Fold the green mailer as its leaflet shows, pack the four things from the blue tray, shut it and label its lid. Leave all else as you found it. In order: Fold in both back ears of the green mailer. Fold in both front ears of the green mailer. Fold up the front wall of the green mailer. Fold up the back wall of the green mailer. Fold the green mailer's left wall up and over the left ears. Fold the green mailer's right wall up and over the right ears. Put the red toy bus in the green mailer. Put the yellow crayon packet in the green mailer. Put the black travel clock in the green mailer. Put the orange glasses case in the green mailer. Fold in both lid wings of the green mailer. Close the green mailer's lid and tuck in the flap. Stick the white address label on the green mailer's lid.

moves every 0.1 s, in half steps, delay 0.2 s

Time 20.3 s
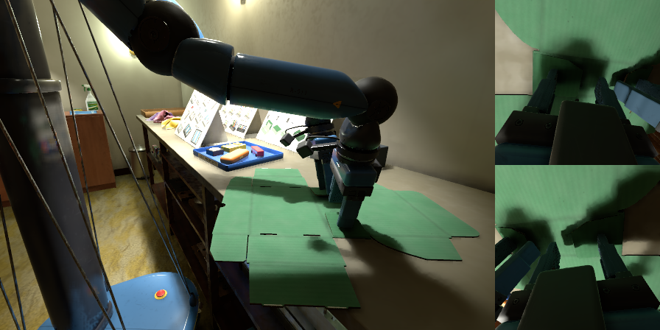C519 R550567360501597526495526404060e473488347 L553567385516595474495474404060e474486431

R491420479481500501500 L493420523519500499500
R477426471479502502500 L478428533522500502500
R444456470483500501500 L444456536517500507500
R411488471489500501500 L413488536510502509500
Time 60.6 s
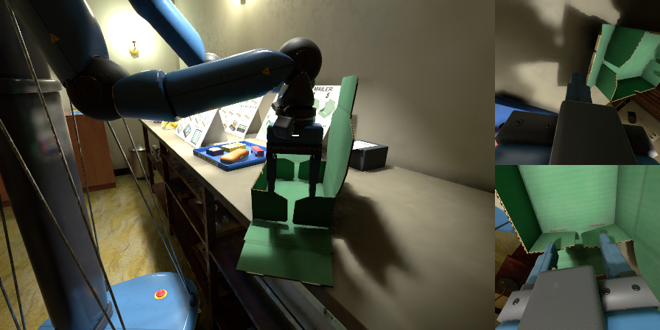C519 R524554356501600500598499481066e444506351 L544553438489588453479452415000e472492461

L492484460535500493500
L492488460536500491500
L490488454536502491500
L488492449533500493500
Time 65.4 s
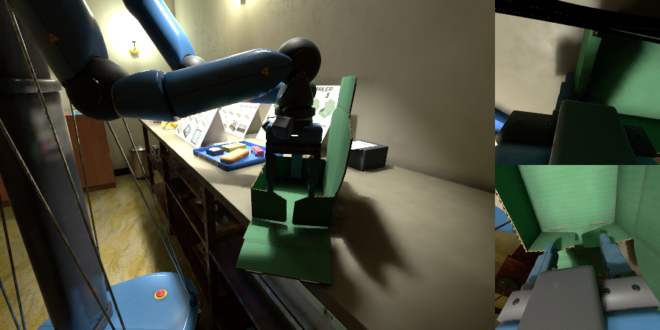C519 R523554356501600500598499481066e444506351 L538567413501600504476504403013e463496438

L503532511529500494500
L504534509523498494500
L504534509518498497500
hold
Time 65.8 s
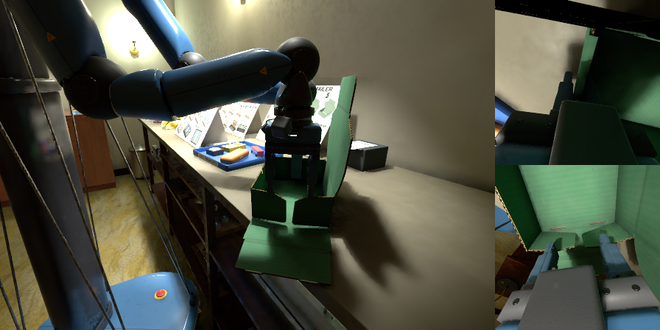C519 R523554356501600500598499481065e444506351 L538567413504599514476515404018e464495436

hold
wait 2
L502522501500498500500
L500508494486498504500
L500504494491500504500
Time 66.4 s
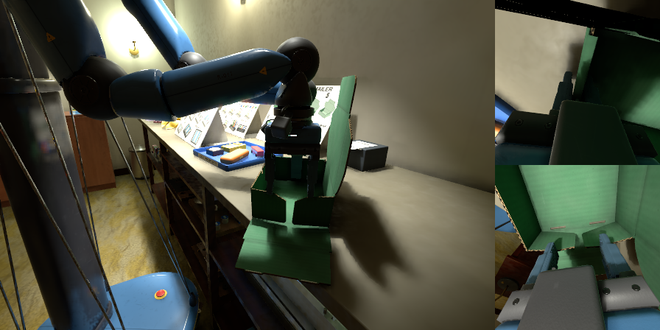C519 R523554356501600500598499481065e444506351 L538567413504599515476515404018e464495435

hold
hold
R500500500502500501460 L501504498502498499500
R500486500502500501460 L501504498498498499500
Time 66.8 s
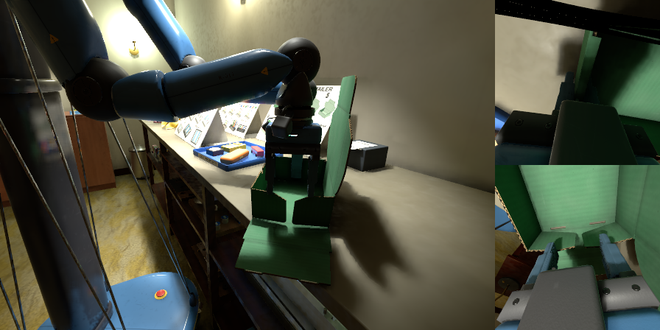C519 R523554356501600499598499481066e444506351 L538567413501600504476504403013e464496438

R500474500500500500460 L501502498498498501500
R499472496500502500500 L501502498496498501500
R495482480505522504460 L501502498496500501500
R491496460512542508460 L500502500496500501500
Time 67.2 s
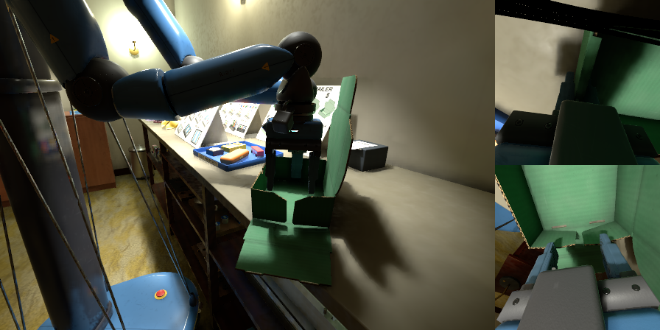C519 R523551356500600500598500481061e444506351 L538567412500600502476502403013e463496438

R489502449516550511468
R488504449516552511500 L500502500498500501500
R489504451514552510500 L500502500496500501500
R489506451514550510500
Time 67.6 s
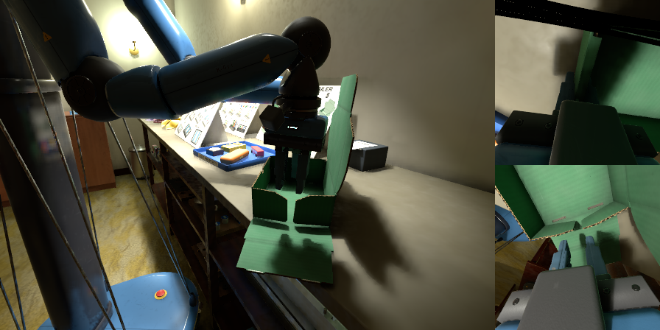C519 R521549349497600508590507456026e445506347 L538567412500600499476499403013e463496439

R489506451514552510500
R489508451514552510500 L500502500496500501500
R487512451514550510500
R489516451514550508500
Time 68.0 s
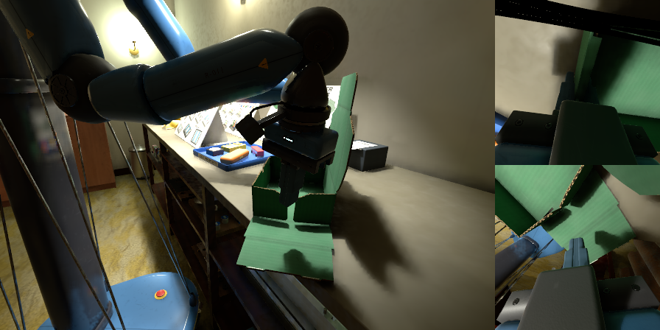C519 R519550338495598521565519426000e444505341 L538567412499600498476497403013e463496439

R489518449514552508500 L500502500496500501500
R489520449514552510500
R489522451514550510500 L500502500496500501500
R489522451512550510500
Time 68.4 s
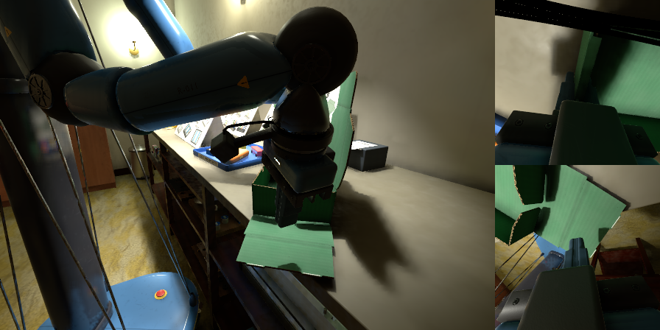C519 R516554325500594535526534409000e442506335 L538567412499600495476495403013e464496440

R489522451512552510500 L500502500498500501500
R490524456512548508500 L500502500496500501500
R494530476509530505500
R501534498
